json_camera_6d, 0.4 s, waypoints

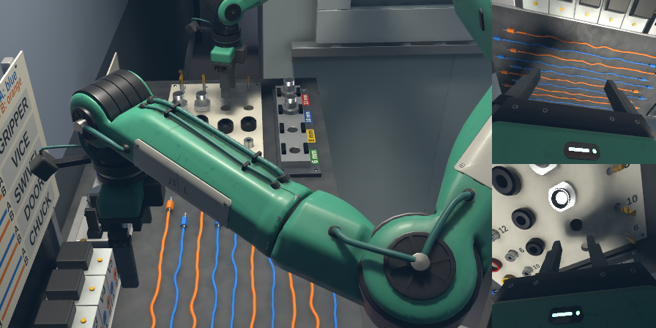R -43 -186 1510, 2 81 59, 26 -57 78, 43. L -144 107 813, 3 81 59, 1 -59 81, 110. Base. Camera 1676, -2 -81 -59
{"right": {"position": [-0.043, -0.186, 1.510], "rotation": [-0.965, -0.138, 0.222, 0.261, -0.571, 0.778], "gripper": 0.043}, "left": {"position": [-0.144, 0.107, 0.813], "rotation": [-1.000, 0.015, 0.024, 0.011, -0.586, 0.810], "gripper": 0.110}, "base": [0.000, 0.000, 0.000]}

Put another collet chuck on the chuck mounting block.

{"right": {"position": [-0.109, -0.194, 1.517], "rotation": [-0.965, -0.141, 0.220, 0.261, -0.573, 0.777], "gripper": 0.043}, "left": {"position": [-0.144, 0.107, 0.813], "rotation": [-1.000, 0.015, 0.024, 0.010, -0.586, 0.810], "gripper": 0.110}, "base": [0.000, 0.000, 0.000]}
